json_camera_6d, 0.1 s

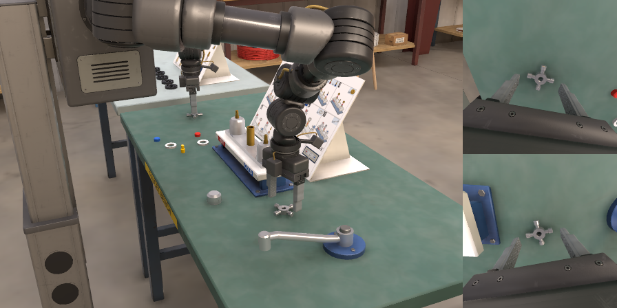R 127 107 1213, 3 91 42, 61 32 -73, 77. L -137 -173 1836, 3 91 42, 12 41 -90, 78. Base. Camera 1505, -2 -91 -42
{"right": {"position": [0.127, 0.107, 1.213], "rotation": [0.795, -0.272, 0.543, 0.606, 0.316, -0.730], "gripper": 0.077}, "left": {"position": [-0.137, -0.173, 1.836], "rotation": [0.993, -0.073, 0.094, 0.116, 0.414, -0.903], "gripper": 0.078}, "base": [0.000, 0.000, 0.000]}

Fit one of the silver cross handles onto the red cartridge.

{"right": {"position": [0.127, 0.107, 1.213], "rotation": [0.795, -0.272, 0.543, 0.606, 0.316, -0.730], "gripper": 0.078}, "left": {"position": [-0.136, -0.170, 1.837], "rotation": [0.993, -0.074, 0.094, 0.116, 0.414, -0.903], "gripper": 0.078}, "base": [0.000, 0.000, 0.000]}
